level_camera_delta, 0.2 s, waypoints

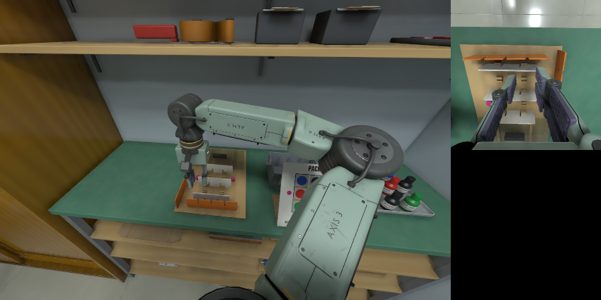R -92 397 363, 1 100 -1, -99 1 10, 30. Base. Camera 526, 0 60 80, 100 0 0

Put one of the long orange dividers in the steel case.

R456521521501500501490 B500500500
